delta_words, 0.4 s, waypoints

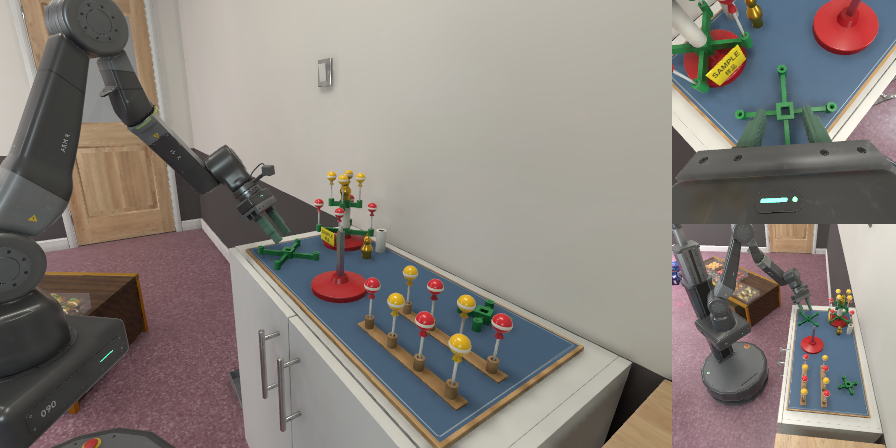R -137 309 835, 61 78 -14, -22 0 -98, 48. Base. Camera 378, 1 32 95, 100 -2 0

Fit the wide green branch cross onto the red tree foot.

R right 10 down 34 near 3 tipaway 0 B500500500
